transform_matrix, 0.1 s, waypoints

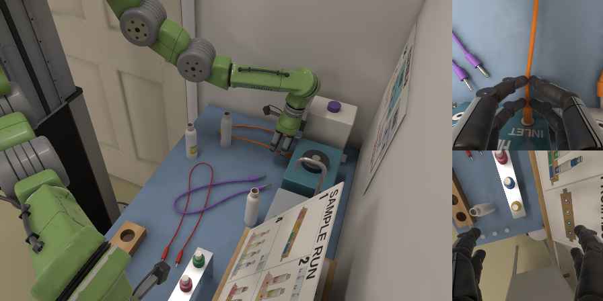R 538 -417 277, 5 3 -100, 97 -22 4, 126, tips 18 -74 147, 18 74 147, -18 74 147, -18 -74 147. L 559 305 60, -10 -11 -99, 2 99 -11, 0, tips 19 8 148, 18 -7 148, -18 -8 147, -18 10 146. Base. Camera 710 -512 867, -27 65 -71, 91 42 3
right matrix: 0.217 0.975 0.051 0.538 0.975 -0.219 0.032 -0.417 0.043 0.042 -0.998 0.277; gripper: 0.126; thumb: 0.018 -0.074 0.147; index: 0.018 0.074 0.147; middle: -0.018 0.074 0.147; ring: -0.018 -0.074 0.147
left matrix: -0.995 0.025 -0.100 0.559 0.036 0.994 -0.108 0.305 0.096 -0.111 -0.989 0.060; gripper: 0.000; thumb: 0.019 0.008 0.148; index: 0.018 -0.007 0.148; middle: -0.018 -0.008 0.147; ring: -0.018 0.010 0.146
base: 0.000 0.000 0.000

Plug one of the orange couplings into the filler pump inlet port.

right matrix: 0.217 0.975 0.051 0.538 0.975 -0.219 0.032 -0.416 0.042 0.043 -0.998 0.277
left matrix: -0.993 0.020 -0.114 0.559 0.032 0.994 -0.105 0.305 0.111 -0.108 -0.988 0.059; gripper: 0.021; thumb: 0.019 0.019 0.147; index: 0.018 -0.019 0.147; middle: -0.018 -0.019 0.147; ring: -0.018 0.019 0.147
